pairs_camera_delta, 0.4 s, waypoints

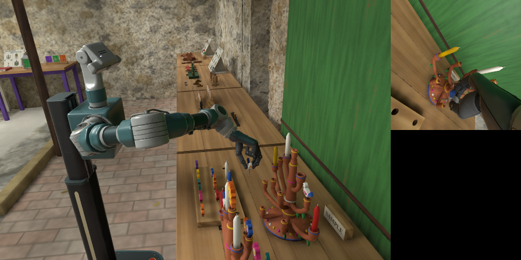R 201 131 1053, 12 99 -2, 99 -12 0, 9, tips 15 35 124, 24 59 125, 6 59 125, -10 43 55, -22 42 51. Base. Camera 759, -6 -91 -40

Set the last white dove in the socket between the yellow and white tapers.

position x=+82 y=-78 z=+1 rotation rx=-0.4 ry=+0.7 rz=-0.2 grip=-9 thumb thumb_x=+1 thumb_y=+14 thumb_z=-5 index index_x=-1 index_y=-8 index_z=-3 middle middle_x=-1 middle_y=-7 middle_z=-3 ring ring_x=+0 ring_y=+0 ring_z=+0 little little_x=+0 little_y=+0 little_z=+0
